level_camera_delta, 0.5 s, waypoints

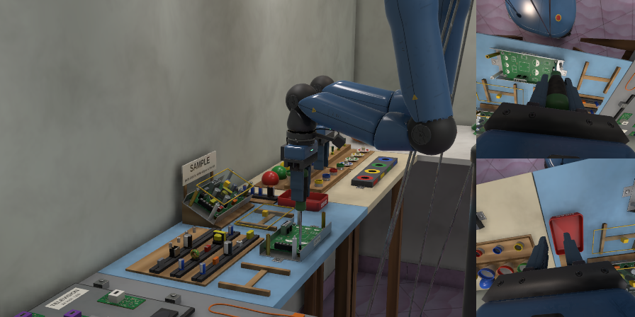R 240 525 2023, 0 100 0, -42 0 -91, 32. L 143 489 1607, 0 100 0, -44 0 -90, 31. Base. Camera 650, 0 24 97, 100 1 0

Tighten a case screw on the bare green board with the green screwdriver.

R500500500 L501500502500624500469 B500500500
